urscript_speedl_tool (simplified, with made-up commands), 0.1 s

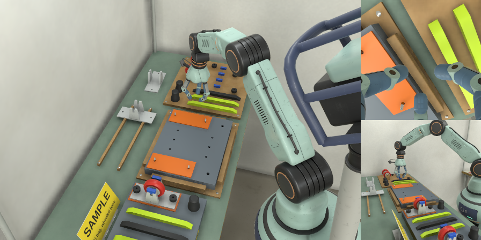R 74 983 1213, -3 100 -1, 97 4 24, 38, tips 0 -26 146, 24 14 146, -23 13 146. Base. Camera 1074, 1 68 73, 100 -1 0

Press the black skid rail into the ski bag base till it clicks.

speedl(in_tool([0.094, 0.190, 0.000, 0.04, -0.05, -1.38]), a=5)
rq_move(200)
set_thumb([0.000, 0.014, -0.005])
set_index([0.000, 0.000, 0.000])
set_middle([0.000, 0.000, 0.000])
set_base([0.000, 0.000, 0.00])
